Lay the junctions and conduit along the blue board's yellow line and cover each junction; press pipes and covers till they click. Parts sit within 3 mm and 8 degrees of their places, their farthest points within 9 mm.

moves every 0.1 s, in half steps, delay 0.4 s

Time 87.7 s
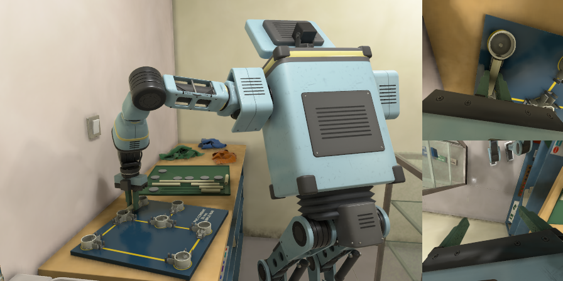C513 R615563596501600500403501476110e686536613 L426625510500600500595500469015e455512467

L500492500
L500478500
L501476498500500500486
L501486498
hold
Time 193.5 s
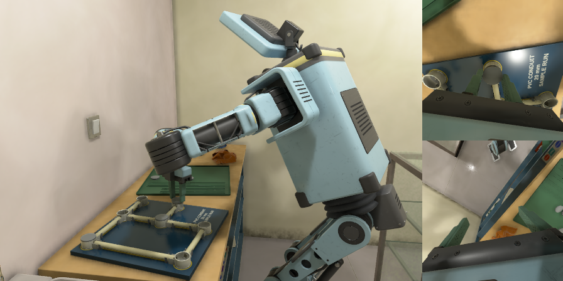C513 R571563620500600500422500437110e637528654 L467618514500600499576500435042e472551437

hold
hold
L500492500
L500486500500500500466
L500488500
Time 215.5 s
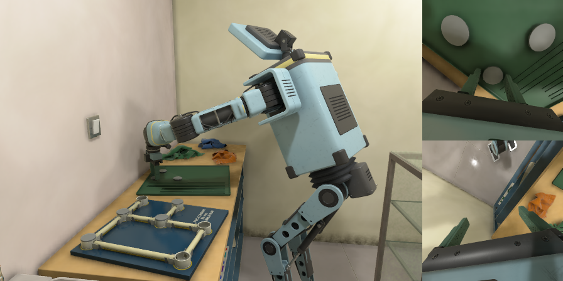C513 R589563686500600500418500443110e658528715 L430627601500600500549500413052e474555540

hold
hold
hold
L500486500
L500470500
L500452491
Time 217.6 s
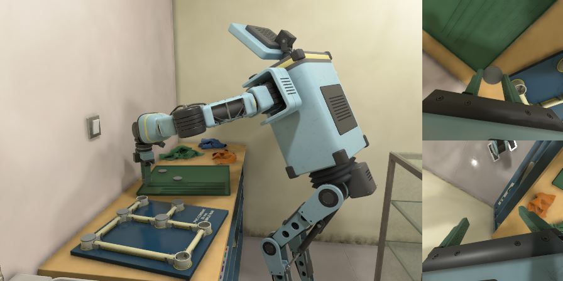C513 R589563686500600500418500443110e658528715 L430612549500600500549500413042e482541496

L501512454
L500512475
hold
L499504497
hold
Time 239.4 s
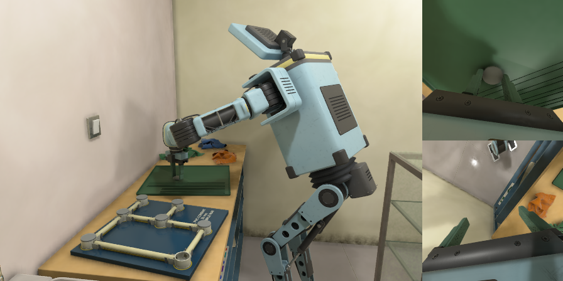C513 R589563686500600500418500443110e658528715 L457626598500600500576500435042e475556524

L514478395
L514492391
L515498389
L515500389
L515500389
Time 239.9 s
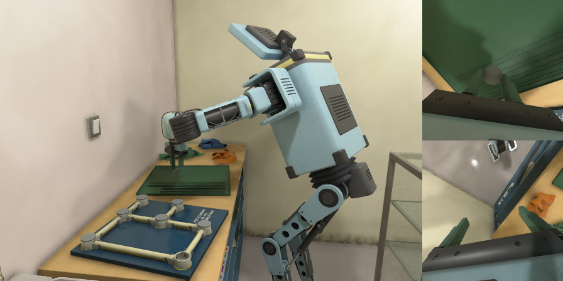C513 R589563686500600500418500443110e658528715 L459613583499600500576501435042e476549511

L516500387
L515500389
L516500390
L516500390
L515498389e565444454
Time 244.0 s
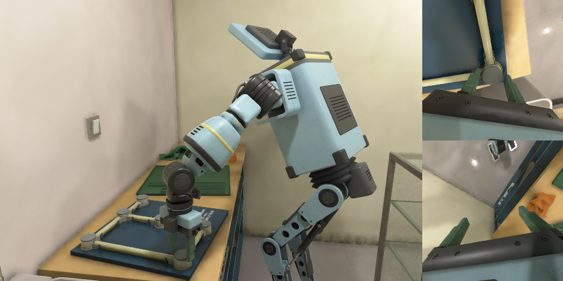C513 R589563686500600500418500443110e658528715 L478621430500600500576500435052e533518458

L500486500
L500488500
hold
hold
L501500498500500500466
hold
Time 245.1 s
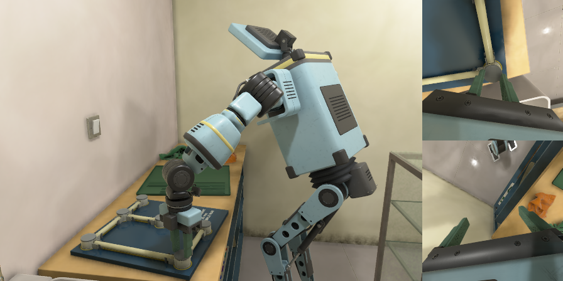C513 R589563686500600500418500443110e658528715 L478619430500600500576500435034e533517458

L500514500
L499526502
L501532503
L499540502
L501540503
L501538503
L501524503
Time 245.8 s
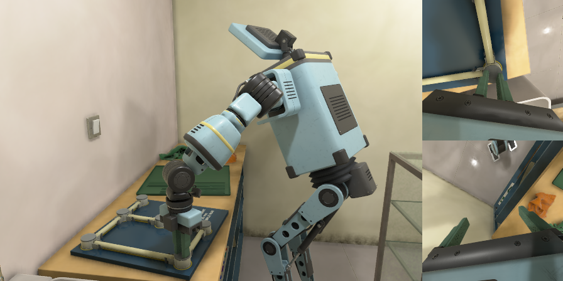C513 R589563687500600500418500443110e658528715 L478619430499600500576500435018e533518458

L501510503
L501504503
L501502503
hold
hold
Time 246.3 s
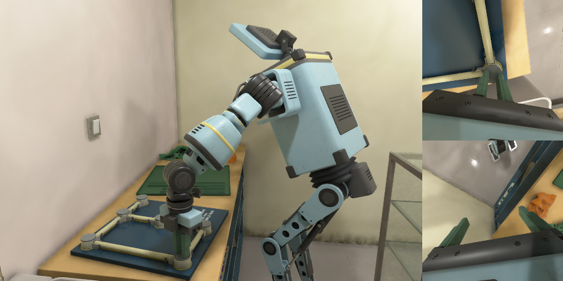C513 R589563687500600500418500443110e658528715 L478619430499600500576501435018e533518458

hold
L500502500501500498534
hold
hold
hold
hold
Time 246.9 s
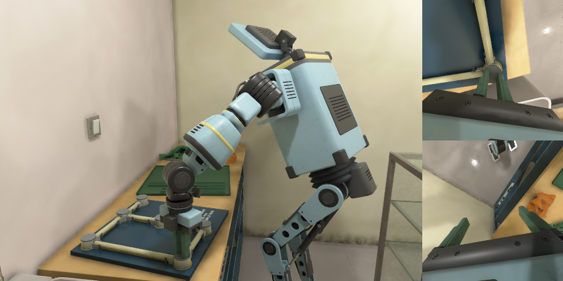C513 R589563686500600500418500443110e658528715 L478619430500600500576500435018e533517458

hold
L500492500
L500478500
L502458501500500500540
L501436503499500502540
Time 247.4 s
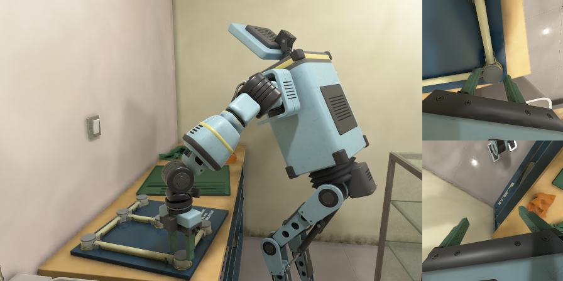C513 R589563686500600500418500443110e658528715 L478620430500600500576500435052e532518458

L505418507500500500540e538456501
L512404519500500500540
L522418533500500500529
L534454549
L533484551
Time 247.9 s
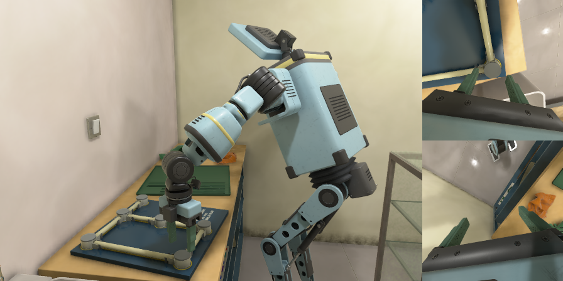C513 R589563686500600500418500443110e658528715 L478611430500600500576500435067e536512458

L525496537
L513500521
hold
hold
hold
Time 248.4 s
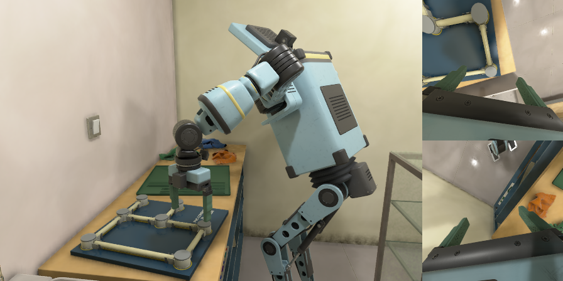C513 R589563686500600500418500443110e658528715 L484595438500600499576500435110e547499460

hold
hold
hold
hold
hold
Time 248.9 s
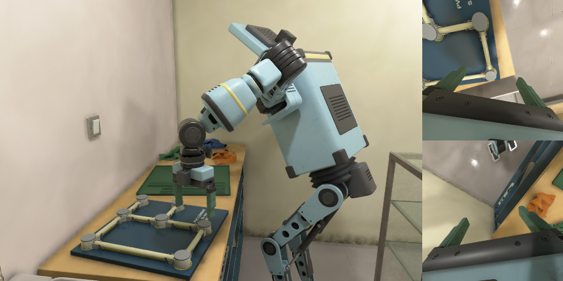C513 R589563686500600500418500443110e658528715 L486595442500600500576500435110e549497460

hold
hold
hold
hold
hold
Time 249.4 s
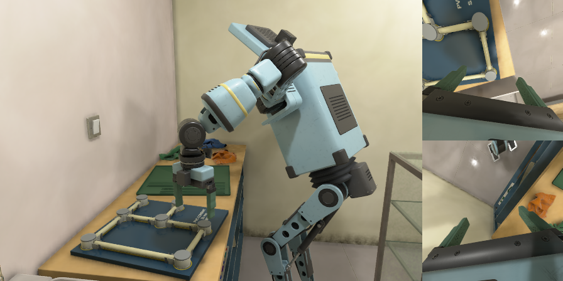C513 R589563686500600500418500443110e658528715 L486595442500600500576500435110e549497460

done
